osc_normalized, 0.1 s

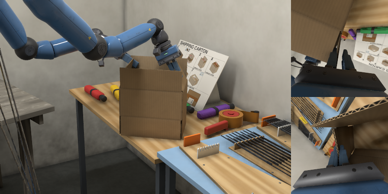R 700 -259 259, 22 -44 -87, -57 67 -48, 7. L 668 -17 265, 47 -73 -50, 75 63 -20, 20. Base. Camera -557 -1566 821, 60 72 -34, 77 -64 0

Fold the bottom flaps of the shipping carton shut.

[0.000, 0.000, 0.000, 0.000, 0.000, 0.000, 1.00, -0.007, 0.006, 0.003, 0.000, 0.000, 0.000, 0.57, 0.000, 0.000, 0.000]
